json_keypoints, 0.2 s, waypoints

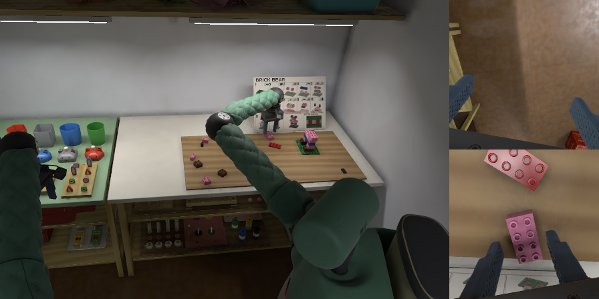R 267 -1080 53, 0 0 -100, 82 57 0, 50. L 865 -51 326, 0 0 -100, 0 100 0, 110. Base. Camera 269 564 1071, 12 -81 -58, -98 -18 6
{"right": {"points": [266.8, -1079.6, 173.3, 238.3, -1099.9, 53.4, 295.4, -1060.1, 53.3]}, "left": {"points": [865.1, -51.6, 446.2, 864.8, 13.6, 326.3, 864.8, -116.4, 326.1]}, "base": [0.0, 0.0, 0.000]}

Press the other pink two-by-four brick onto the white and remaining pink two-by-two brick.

{"right": {"points": [267.8, -1080.7, 155.8, 239.3, -1100.8, 35.8, 296.4, -1061.1, 35.8]}, "left": {"points": [865.0, -51.8, 446.2, 864.8, 13.4, 326.3, 864.8, -116.6, 326.1]}, "base": [0.0, 0.0, -0.001]}
